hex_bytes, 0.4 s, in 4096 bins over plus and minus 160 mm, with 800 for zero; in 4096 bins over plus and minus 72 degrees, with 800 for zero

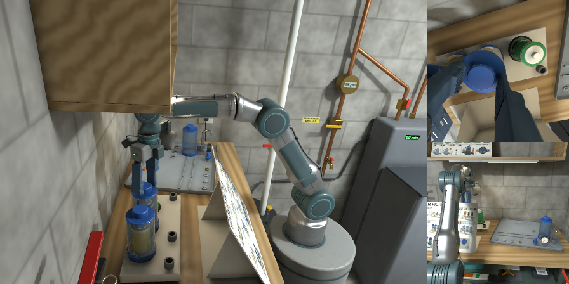R -163 521 782, 2 100 -1, 44 0 90, 53. Base. Camera 720, 3 42 91, 100 -7 0

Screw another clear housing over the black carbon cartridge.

8227F78057F881676E67E800800800
